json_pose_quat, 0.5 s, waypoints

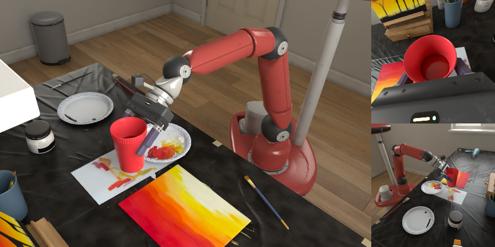R 452 -496 869, 65 -51 -56, -64 -77 -4, 80. Camera 1085 -374 1445, -78 2 -63, -1 100 4
{"arm": {"position": [0.452, -0.496, 0.869], "rotation": [0.143, 0.826, -0.310, 0.449], "gripper": 0.080}}

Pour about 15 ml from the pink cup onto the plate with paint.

{"arm": {"position": [0.412, -0.450, 0.865], "rotation": [0.098, 0.748, -0.452, 0.477], "gripper": 0.077}}
